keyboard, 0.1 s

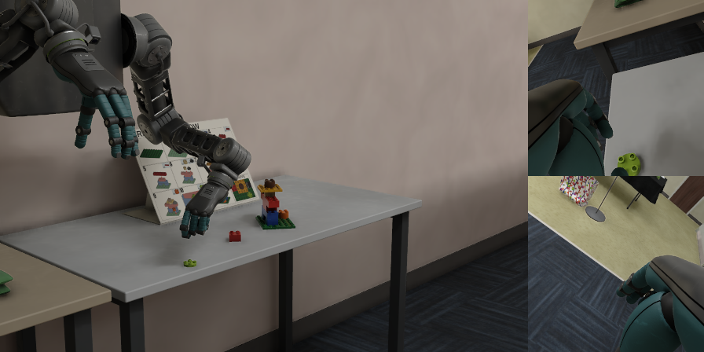R -236 170 1061, 0 100 0, 77 0 -64, 96, tips 15 -12 123, 21 106 124, 4 106 125, -13 107 122. L -173 501 1699, -20 98 9, 41 -1 91, 22, tips 17 -21 106, 17 -72 107, 6 -44 74, -10 -40 66. Base. Camera 1308, 0 20 98, 100 0 0

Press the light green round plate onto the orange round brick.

L> a1 f8 s3 e1
